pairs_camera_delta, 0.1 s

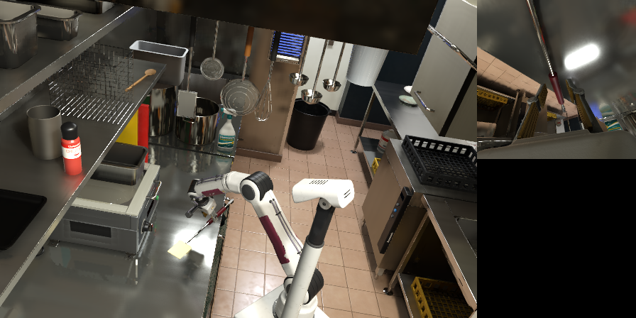R -137 277 1942, 13 53 84, -84 -39 38, 47. Camera 1342, 14 -83 -54

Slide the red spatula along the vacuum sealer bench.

position x=-1 y=+6 z=+4
